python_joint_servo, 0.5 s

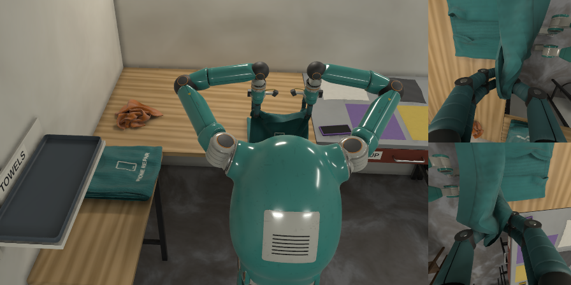R joints 128 67 -65 122 109 -98 86, 409 -117 1035, 16 0 -99, 99 0 16, 0, tips 0 -9 146, 12 5 147, -12 4 147. L joints 124 62 -60 121 105 -101 90, 413 97 1028, 18 0 -98, -98 0 -18, 2, tips 0 11 146, 12 -8 147, -12 -8 147. Torso joints 385. Base. Camera -1081 210 2074, 77 3 -63, 5 -100 0
right.servo_j([2.237, 1.173, -1.128, 2.129, 1.904, -1.710, 1.508])
right.gripper.move(0.000)
right.move_thumb(0.000, -0.009, 0.146)
right.move_index(0.012, 0.005, 0.147)
right.move_middle(-0.012, 0.004, 0.147)
left.servo_j([2.169, 1.082, -1.053, 2.112, 1.838, -1.758, 1.563])
left.gripper.move(0.002)
left.move_thumb(0.000, 0.011, 0.146)
left.move_index(0.012, -0.008, 0.147)
left.move_middle(-0.012, -0.008, 0.147)
torso.move(0.385)
base.move(0.000, 0.000, 0.000)

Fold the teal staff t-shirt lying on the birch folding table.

right.move_thumb(0.000, 0.019, 0.130)
right.move_index(0.012, -0.015, 0.136)
right.move_middle(-0.012, -0.017, 0.135)
left.gripper.move(0.000)
left.move_thumb(0.000, -0.014, 0.131)
left.move_index(0.012, 0.013, 0.136)
left.move_middle(-0.012, 0.014, 0.136)
